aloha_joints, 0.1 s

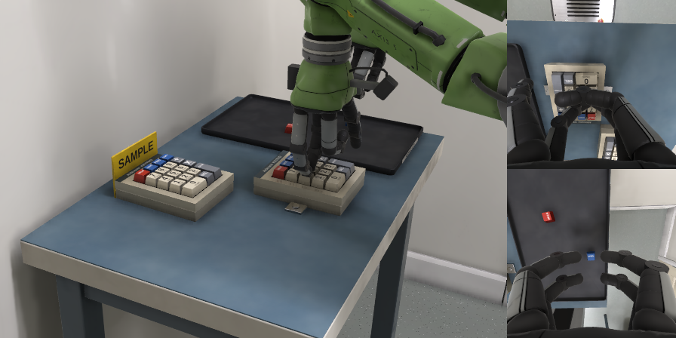R joints 3 -24 44 88 138 122 -135, 441 -215 63, 15 0 -99, -1 -100 0, 24, tips 18 -20 131, 18 20 131, -18 20 130, -18 -20 131. L joints -23 -16 35 89 126 141 58, 391 64 54, -3 0 -100, 1 100 0, 44, tips 18 -29 103, 18 -90 138, -18 -6 147, -18 7 147. Torso joints 820. Base. Camera 126 842 452, 38 -81 -44, -90 -44 2
[-0.396, -0.277, 0.607, 1.553, 2.205, 2.452, 1.014, 0.35, 0.018, -0.029, 0.103, 0.018, -0.090, 0.138, -0.018, -0.006, 0.147, -0.018, 0.007, 0.147, 0.054, -0.421, 0.763, 1.529, 2.413, 2.136, -2.353, 0.19, 0.018, -0.020, 0.131, 0.018, 0.020, 0.131, -0.018, 0.020, 0.130, -0.018, -0.020, 0.131, 0.820, 0.000, 0.000, 0.000]

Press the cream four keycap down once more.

[-0.391, -0.253, 0.535, 1.547, 2.271, 2.362, 1.073, 0.35, 0.018, -0.029, 0.105, 0.018, -0.090, 0.138, -0.018, -0.004, 0.147, -0.018, 0.004, 0.147, 0.053, -0.408, 0.759, 1.516, 2.414, 2.134, -2.352, 0.19, 0.018, -0.020, 0.131, 0.018, 0.020, 0.131, -0.018, 0.020, 0.130, -0.018, -0.021, 0.131, 0.819, 0.000, 0.000, 0.000]
